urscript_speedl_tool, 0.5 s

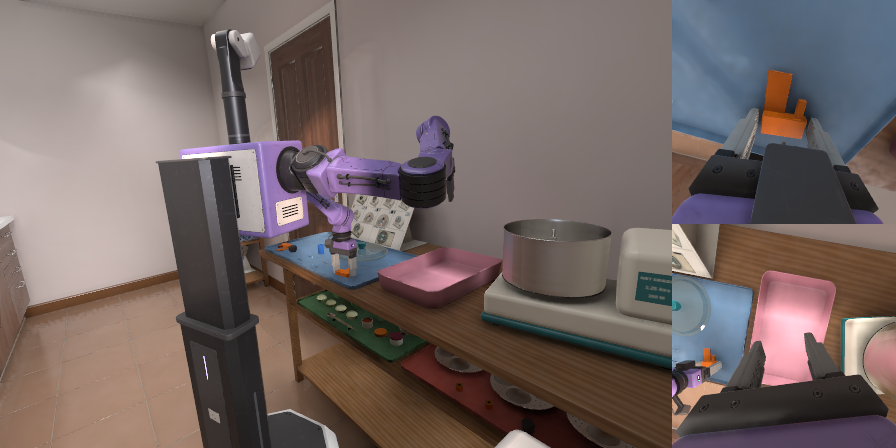R 319 170 1063, 18 94 29, 85 0 -53, 56. L 0 444 1181, 0 100 0, 74 0 -68, 70. Base. Camera 463, -2 22 98, 100 7 0

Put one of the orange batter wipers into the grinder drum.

speedl(in_tool([-0.005, -0.084, 0.008, 0.15, -0.10, 0.15]), a=5) # right
rq_move(150) # right
speedl(in_tool([-0.001, 0.000, -0.001, 0.00, 0.00, 0.00]), a=5) # left
rq_move(208) # left
set_base([0.000, 0.000, 0.000])
